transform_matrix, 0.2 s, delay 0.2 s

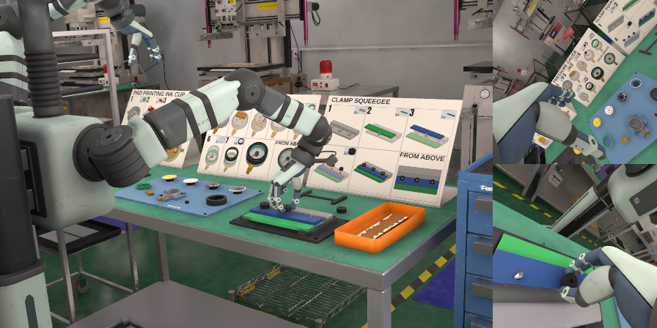R 484 -314 849, 0 0 -100, -84 55 0, 19, tips 11 23 104, 20 52 105, 6 55 105, -9 37 47. L 442 123 1218, 0 0 -100, -100 0 0, 81, tips 13 10 103, 18 -89 104, 3 -89 105, -11 -90 102. Base. Camera -610 -1126 1298, 74 63 -24, 64 -77 -6
right matrix: -0.549 -0.836 0.001 0.484 -0.836 0.549 -0.001 -0.314 0.000 -0.001 -1.000 0.849; gripper: 0.019; thumb: 0.011 0.023 0.104; index: 0.020 0.052 0.105; middle: 0.006 0.055 0.105; ring: -0.009 0.037 0.047
left matrix: 0.000 -1.000 -0.002 0.442 -1.000 0.000 0.001 0.123 -0.001 0.002 -1.000 1.218; gripper: 0.081; thumb: 0.013 0.010 0.103; index: 0.018 -0.089 0.104; middle: 0.003 -0.089 0.105; ring: -0.011 -0.090 0.102
base: 0.000 0.000 0.000

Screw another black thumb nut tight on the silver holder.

right matrix: -0.999 -0.038 -0.003 0.482 -0.038 0.999 -0.001 -0.313 0.003 -0.001 -1.000 0.848; gripper: 0.004; thumb: 0.015 0.034 0.101; index: 0.019 0.048 0.104; middle: 0.006 0.049 0.103
left matrix: 0.000 -1.000 -0.001 0.442 -1.000 0.000 0.000 0.123 0.000 0.001 -1.000 1.218
